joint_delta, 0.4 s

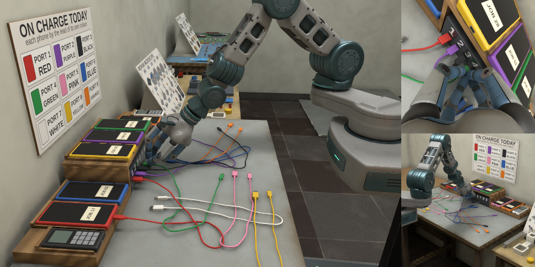R joints 53 -76 44 109 9 -14 97, 675 24 52, 65 10 -75, 22 -97 6, 11, tips 0 -20 159, 8 0 156, 0 10 158, -9 0 157. Torso joints 593. Base. Camera 433 862 530, 11 -90 -42, -99 -12 0

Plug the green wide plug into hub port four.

R498505504493497502498489t500521489i477500485m500474483r524500484 B500500500
